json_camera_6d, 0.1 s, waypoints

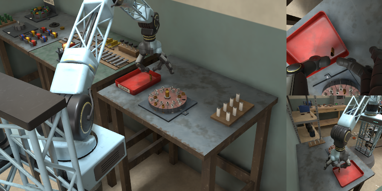R 42 -128 1888, 6 83 55, 99 -12 7, 13, tips 0 -21 159, 30 101 173, 0 15 161, -30 101 173. Camera 1814, -7 -84 -54
{"arm": {"position": [0.042, -0.128, 1.888], "rotation": [-0.125, -0.540, 0.832, 0.990, -0.121, 0.070], "gripper": 0.013, "thumb": [0.000, -0.021, 0.159], "index": [0.030, 0.101, 0.173], "middle": [0.000, 0.015, 0.161], "ring": [-0.030, 0.101, 0.173]}}

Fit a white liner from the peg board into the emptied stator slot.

{"arm": {"position": [0.081, -0.134, 1.848], "rotation": [-0.123, -0.538, 0.834, 0.990, -0.119, 0.069], "gripper": 0.029, "thumb": [0.000, -0.027, 0.158], "index": [0.030, 0.122, 0.158], "middle": [0.000, 0.025, 0.160], "ring": [-0.030, 0.122, 0.158]}}
